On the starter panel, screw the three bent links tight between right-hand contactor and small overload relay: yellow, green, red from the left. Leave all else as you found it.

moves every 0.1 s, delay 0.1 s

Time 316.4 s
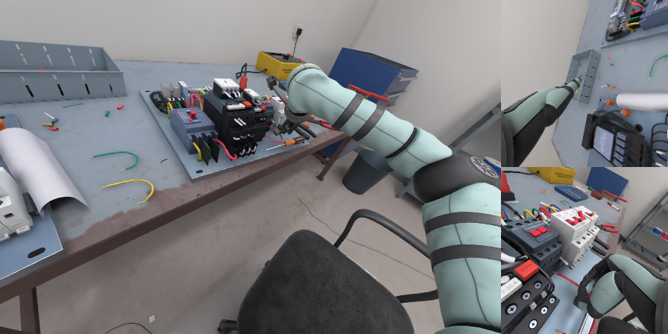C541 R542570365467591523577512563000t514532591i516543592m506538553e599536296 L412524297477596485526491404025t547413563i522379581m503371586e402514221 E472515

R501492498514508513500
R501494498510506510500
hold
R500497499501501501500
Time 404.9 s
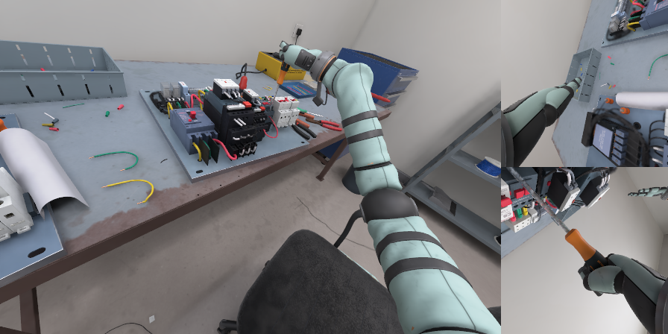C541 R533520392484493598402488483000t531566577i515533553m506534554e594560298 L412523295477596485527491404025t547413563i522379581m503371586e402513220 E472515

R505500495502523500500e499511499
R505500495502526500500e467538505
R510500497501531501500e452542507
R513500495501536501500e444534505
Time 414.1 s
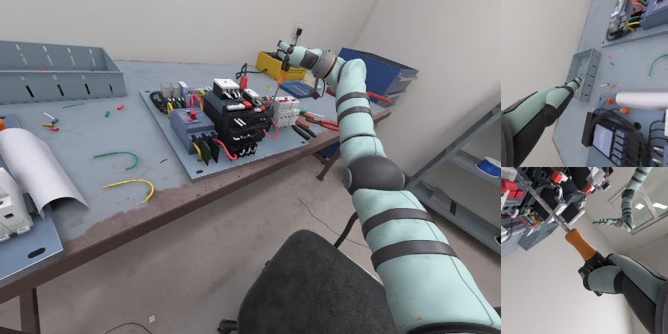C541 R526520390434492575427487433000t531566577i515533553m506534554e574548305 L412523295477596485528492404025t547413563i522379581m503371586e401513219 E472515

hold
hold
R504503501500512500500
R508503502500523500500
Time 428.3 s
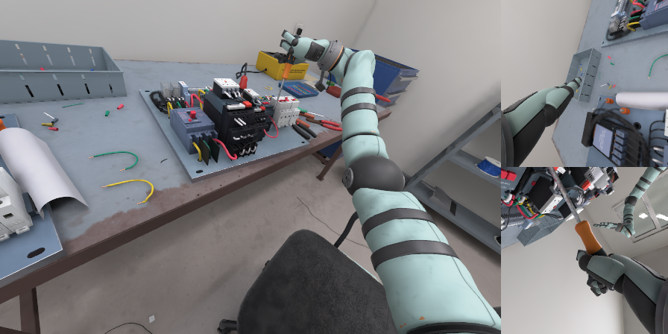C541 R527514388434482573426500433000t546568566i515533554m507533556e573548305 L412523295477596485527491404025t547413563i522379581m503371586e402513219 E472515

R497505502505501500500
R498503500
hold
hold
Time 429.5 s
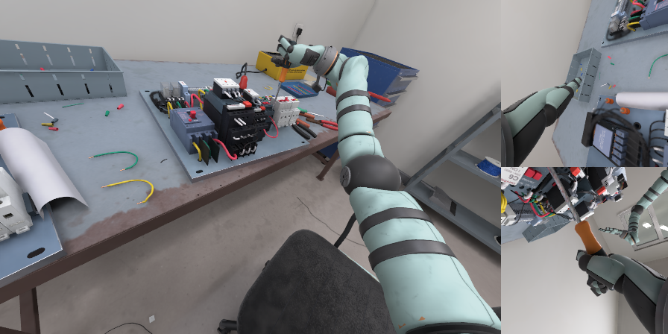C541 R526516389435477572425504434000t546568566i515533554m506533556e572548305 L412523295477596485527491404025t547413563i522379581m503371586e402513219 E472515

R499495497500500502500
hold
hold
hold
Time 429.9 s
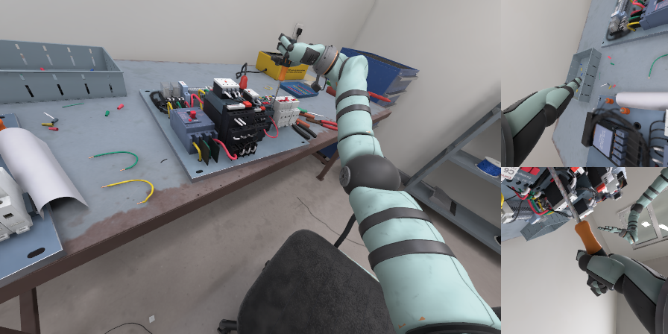C541 R526515389435476572425503434000t546568566i515533554m506533556e572548305 L412523295477596485527491404025t547413563i522379581m503371586e402513219 E472515

R499499497
R498500497
R499501498
R500502498
R500503497
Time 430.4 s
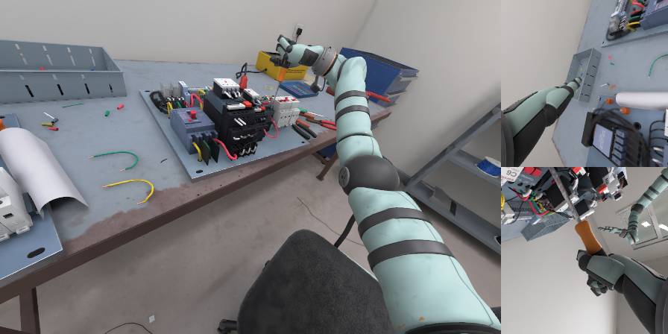C541 R525517389435476572425503434000t547568566i515534554m506533556e572549305 L412523295477596485527491404025t547413563i522379581m503371586e402513219 E472515

R500503496
R500502497
Ri503503499
Rt492505495i505505498
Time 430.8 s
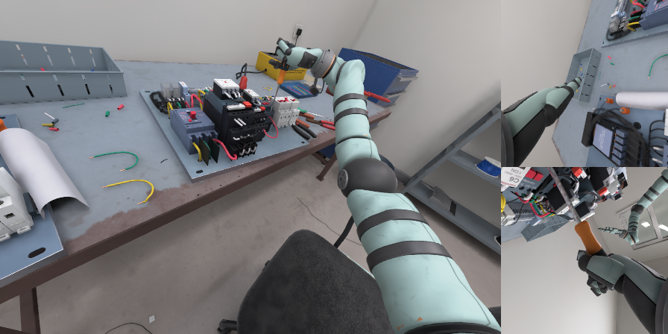C541 R525517389435476572425503434000t547568566i516534555m506533556e572550305 L412523295477596485527492404025t547413563i522379581m503371586e402513220 E472515

Rt491505496i505506498
R500501498i504505497
R500499498i501505496
R500496498500500501500t492505497i498504495
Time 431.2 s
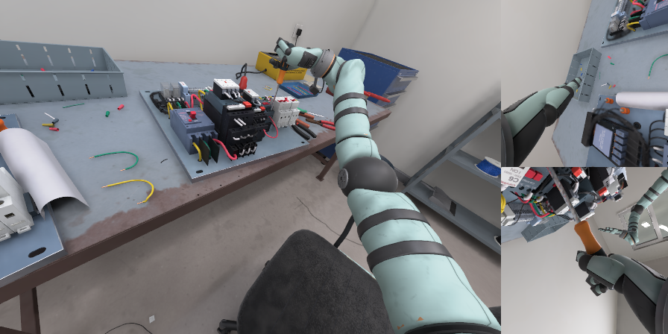C541 R525517389435477572425503434000t545567567i521535555m507533556e572549305 L412523295477596485527491404025t547413563i522379581m503371586e401513220 E472515

R500494498
R500493497
R500494496i498500498
R501496496t492505497i498501496
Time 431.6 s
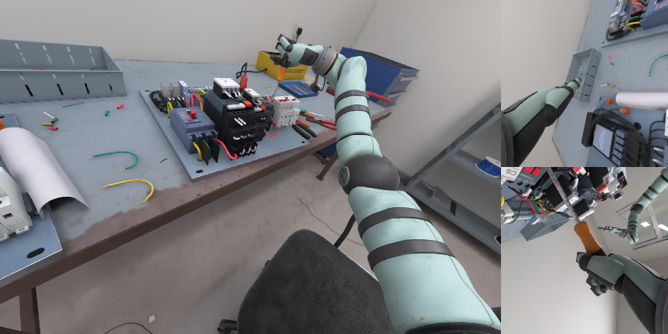C541 R525515389435476572425503434000t544567568i518534555m507533556e572548305 L412523295477596485527491404025t547413563i522379581m503371586e402513219 E472515

Rt492505498i497502496
R500498497i498504495
hold
Rt492505497i500504495
hold
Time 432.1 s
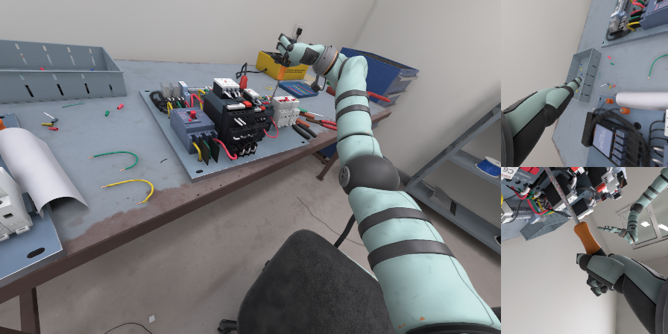C541 R526515389435476572425502434000t543566569i516534555m507533556e572548305 L412523295477596485527491404025t547413563i522379581m503371586e402513219 E472515

R500499497499500498500
R500500497499500496500
R500499497499500497500
hold
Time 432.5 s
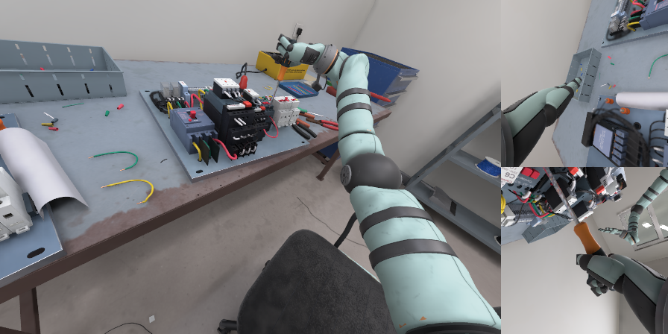C541 R526516389434480572425504433000t542566570i516534554m507532555e572547305 L412523295477596485527491404025t547413563i522379581m503371586e402513219 E472515

hold
R501500497
R502501497
R501502498
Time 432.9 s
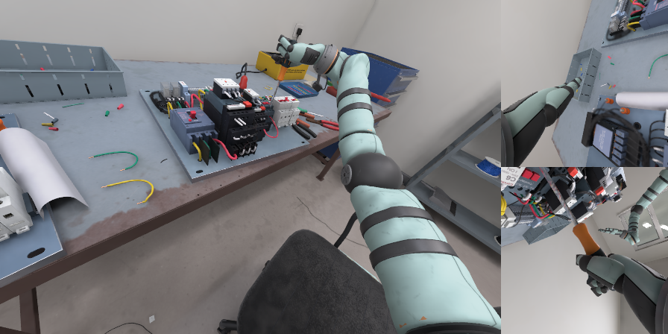C541 R526516389434480573425504434000t542566569i516534554m507533555e572547305 L412523295477596485527491404025t547413563i522379581m503371586e402513219 E472515

R500502497
R500503497
R500503497
hold
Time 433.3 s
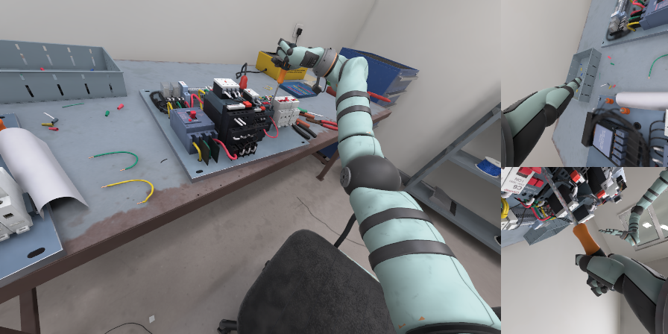C541 R526518389434480573425504434000t542565570i516534554m506533555e572549305 L412523295477596485527492404025t547413563i522379581m503371586e402513219 E472515

hold
hold
R500499498
R500496498
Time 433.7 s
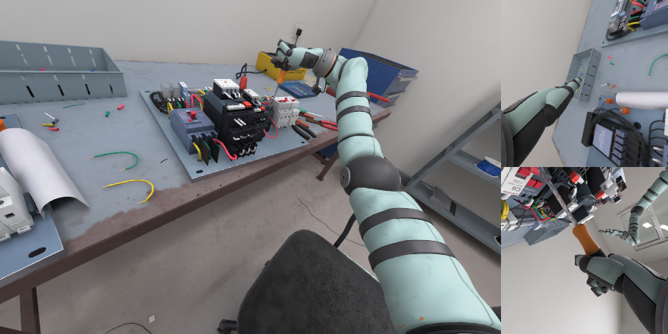C541 R526518389434481573425504433000t541566569i516534555m506533555e572549305 L412523295477596485527491404025t547413563i522379581m503371586e402513220 E472515

R500494499501500500500t494505496i502502498
R500492498t495505495i503503498
R500494495i503504497
R501496495t494506496i502505496
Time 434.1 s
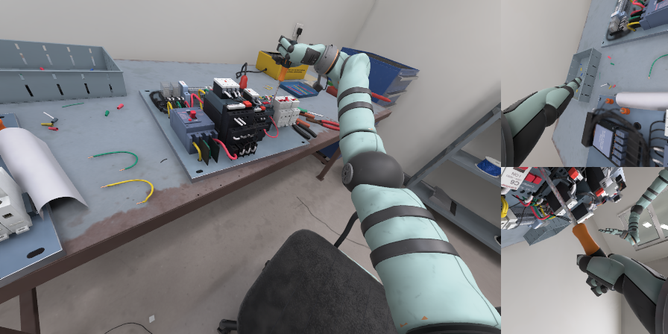C541 R526516389434481573425505433000t542567568i519535555m507533555e572547305 L412523295477596485527491404025t547413563i522379581m503371586e402513219 E472515

R501498496i500504495
Ri498504495
hold
hold
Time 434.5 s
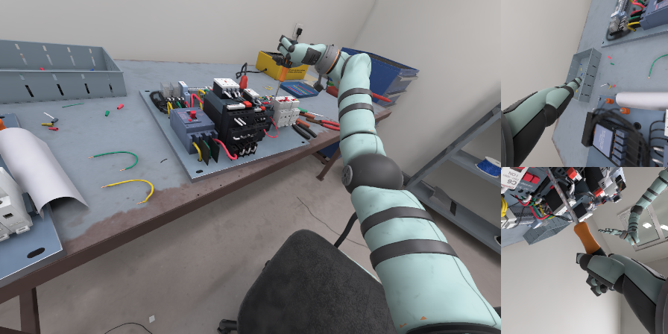C541 R526516388434480573425505434000t543566569i518535555m507533556e572547305 L412523295477596485527491404025t547413563i522379581m503371586e402513219 E472515

R500499498
R500501499t491506497i500501498
R500502498i500502497
R500503497t490506497i500503496
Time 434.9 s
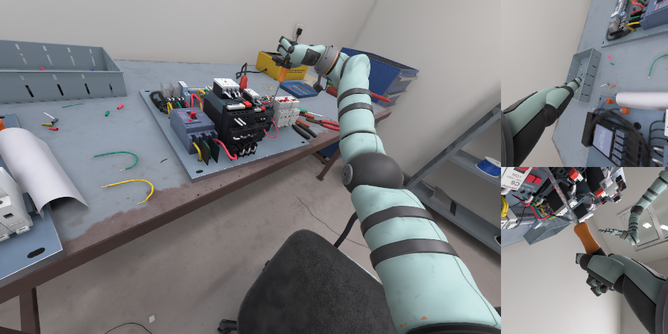C541 R526517389434480572425505433000t543566570i517534555m507532556e572547305 L412523295477596485527491404025t547413563i522379581m503371586e402513219 E472515

R500503497t490506497i500504495
R500505498
Rt489507496i499504494
R499505499
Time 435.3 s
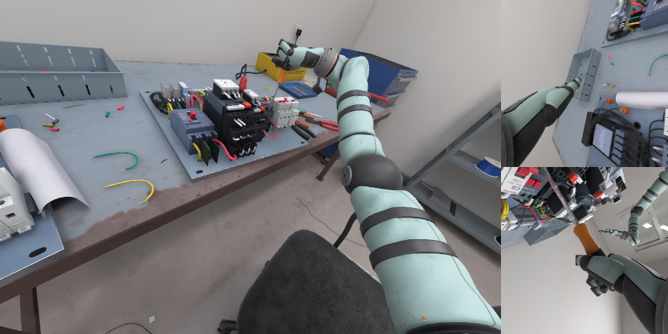C541 R526518389434481573426504433000t540567570i517534555m507532556e572548306 L412523295477596485528492404025t547413563i522379581m503371586e401513220 E472515

Rt493506496i500501498
Rt495505496i501502498
Rt498505495i502504496
R500501501t500504495
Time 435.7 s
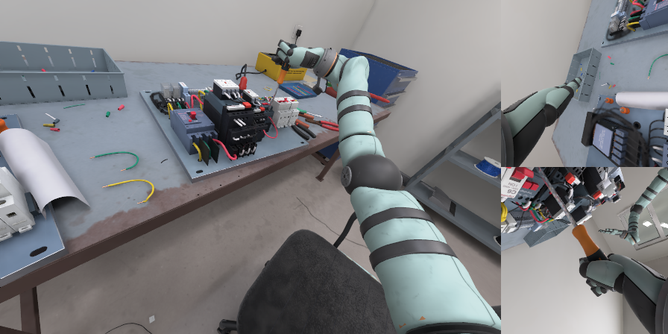C541 R526518389434483573426503433000t535571568i517534555m506533556e572548306 L412524296477596485528492404025t547413563i522379581m503371586e402514220 E472515

R500498501i501504495
R500496499i500504494
R501493496
R502493496i499501498
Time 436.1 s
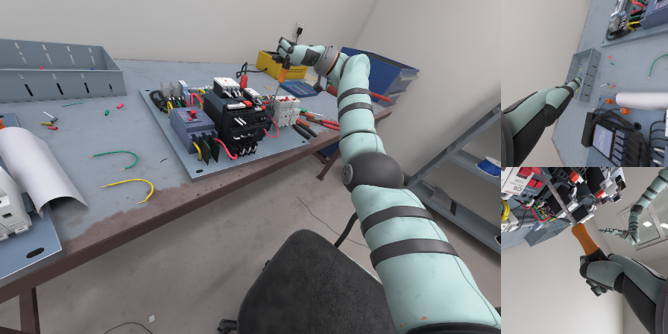C541 R527517389434481573425504434000t538571567i518535555m507533555e572547304 L412523295477596485527491404025t547413563i522379581m503371586e402513219 E472515

R502495496i498502497
R501497496502500500500i498503496
Ri498504495
Rt496504496
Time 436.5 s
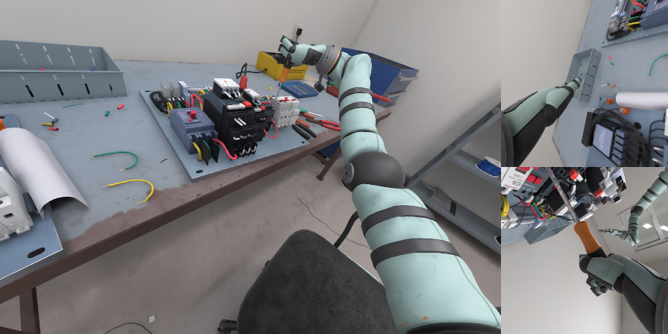C541 R527516389434480572425505434000t539569568i517534555m507532556e572546305 L412523295477596485527491404025t547413563i522379581m503371586e402513219 E472515

Rt495504496
hold
R498498497
R496498496502501499500
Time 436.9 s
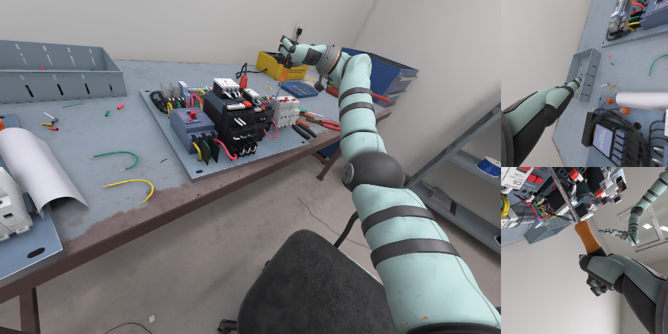C541 R527516389434479572425505434000t539569569i516534555m507532556e572546305 L412523295477596485527491404025t547413563i522379581m503371586e401513219 E472515

R496498496
hold
hold
hold
R501499498
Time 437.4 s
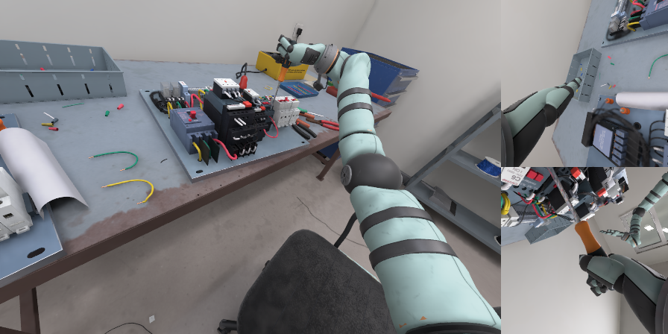C541 R526516389434479572425507434000t539569569i516534555m507532556e572547305 L412523295477596485527491404025t547413563i522379581m503371586e402513219 E472515

R501500498
R500501497
R500503497
R500503497
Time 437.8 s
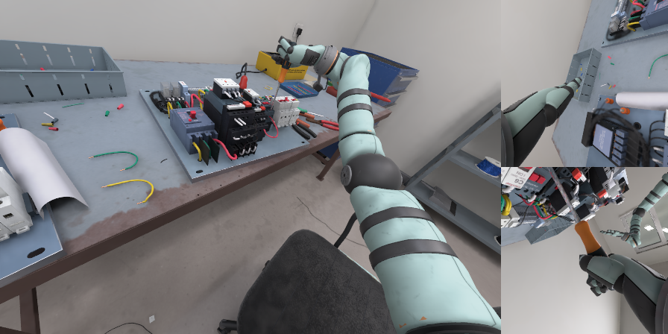C541 R526517389434479572425507434000t539569569i516534555m507532556e572548305 L412523295477596485527491404025t547413563i522379581m503371586e402513219 E472515

R499503497
hold
hold
R500503499
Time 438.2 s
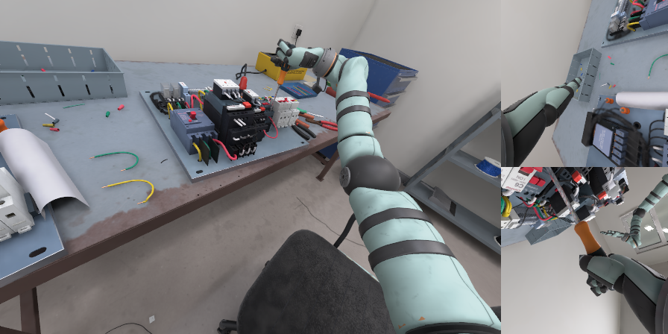C541 R526518389434479572425507434000t539569569i516534555m507532556e572549305 L412523295477596485527492404025t547413563i522379581m503371586e402513220 E472515

R500503499500500500500
hold
hold
R501500499
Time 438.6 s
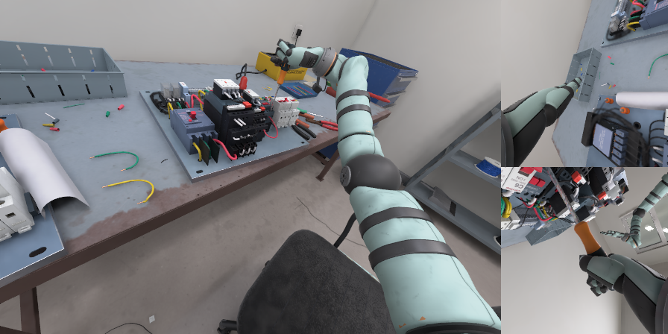C541 R526518389434480572425508434000t539569569i516534555m507532556e572548305 L412523295477596485527491404025t547413563i522379581m503371586e402513220 E472515

R501497499
R501495498
R501493497
R500494496
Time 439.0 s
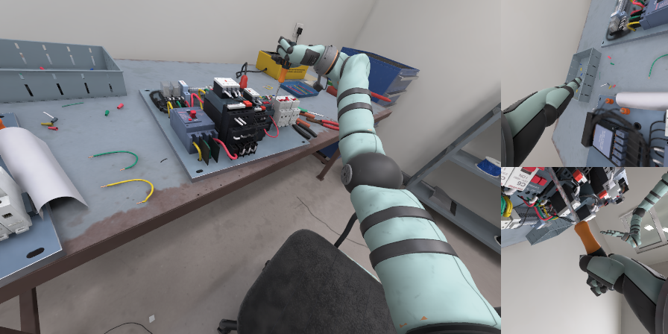C541 R526516389434479573425507434000t539569569i516534555m507533556e572546304 L412523295477596485527491404025t547413563i522379581m503371586e402513219 E472515

R500496496
hold
hold
hold
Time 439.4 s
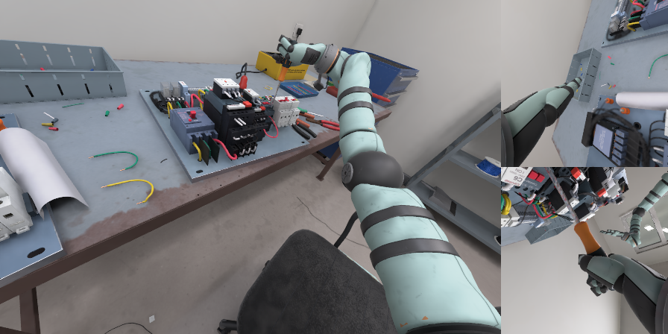C541 R526516389434479572425507434000t540568568i516534555m507532556e572546305 L412523295477596485527491404025t547413563i522379581m503371586e402513219 E472515

hold
R500498495
R500499495
R500501496
R500503497
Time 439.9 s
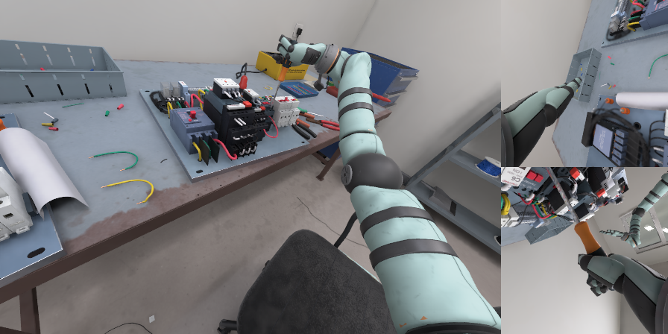C541 R526516389434479572425507434000t540568568i516534555m507532556e572548305 L412523295477596485527491404025t547413563i522379581m503371586e402513219 E472515

R500504497
R499503497
hold
hold
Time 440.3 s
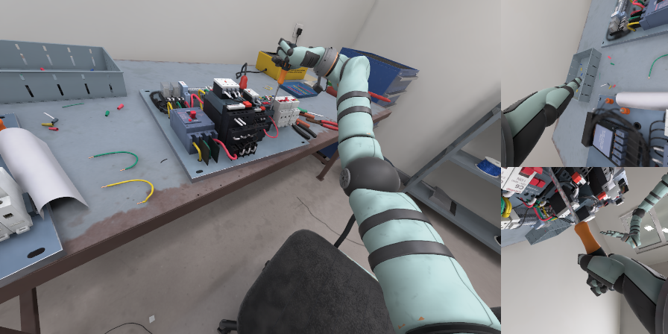C541 R526518388434479572425507434000t540568568i516534555m507532556e572549305 L412523295477596485527492404025t547413563i522379581m503371586e401513219 E472515

hold
R500499498
R500496498
R500494498
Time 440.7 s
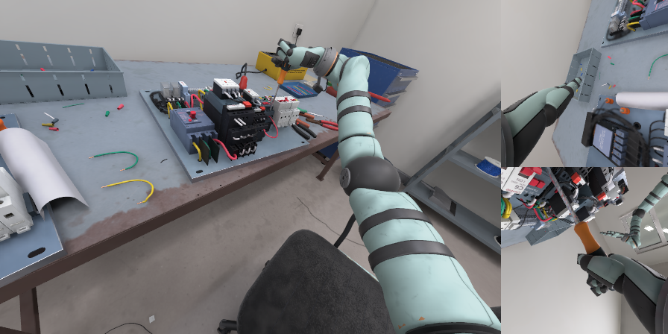C541 R526517388434480572425508434000t541568568i516534555m507532556e572549305 L412523295477596485527491404025t547413563i522379581m503371586e402513219 E472515

R500493497
R500494497
R501496498
hold
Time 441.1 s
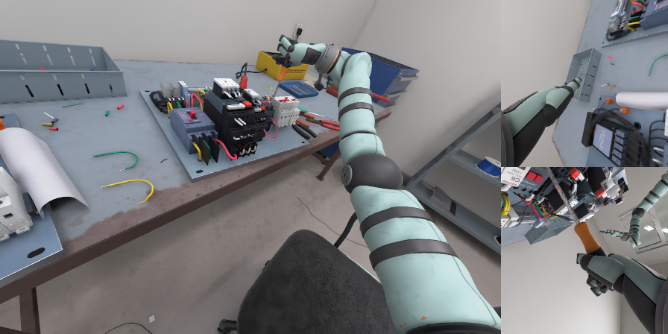C541 R526516389434479572425507434000t542567569i516534555m507532556e572547305 L412523295477596485527492404025t547413563i522379581m503371586e402513219 E472515

hold
R500498497
hold
R500498497500500499500
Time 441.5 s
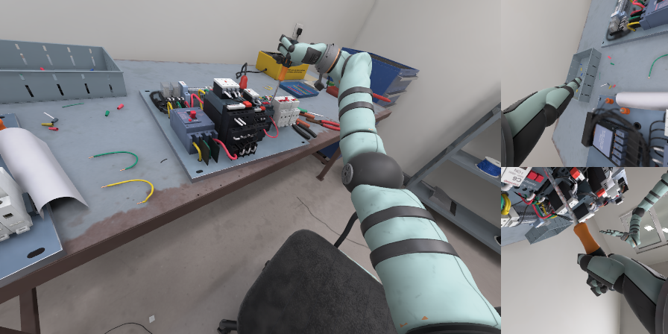C541 R527516389434479572425507434000t541568569i516534555m507532556e572547305 L412523295477596485527491404025t547413563i522379581m503371586e402513219 E472515

R498499498499500497500
R496500498498500495500
R497500497498501496500
hold
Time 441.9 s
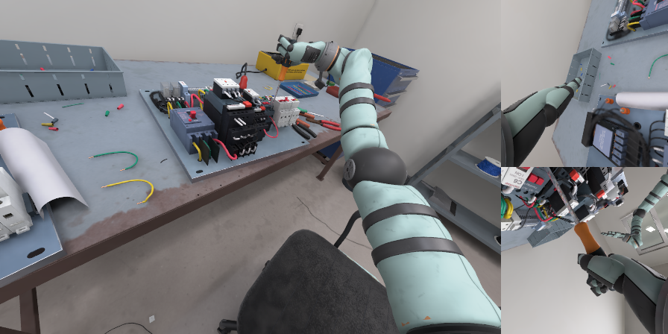C541 R525516389434484573425510434000t541568569i516534555m507532556e572544305 L412523295477596485527491404025t547413563i522379581m503371586e402513219 E472515

R500499497500500499500
hold
hold
R500498497501500501500
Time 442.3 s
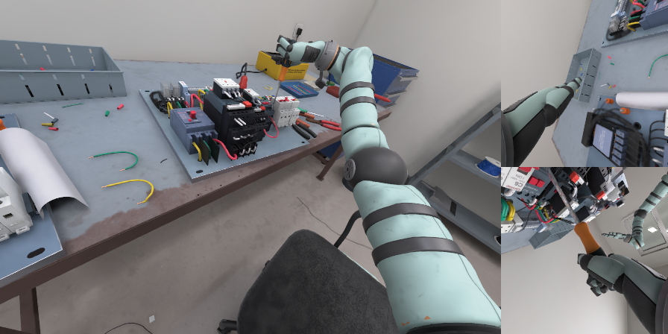C541 R525516389433485573425511434000t541568569i516534555m507532556e572544305 L412523295477596485527491404025t547413563i522379581m503371586e402513219 E472515

R501497497501500502500
hold
R500498496
hold
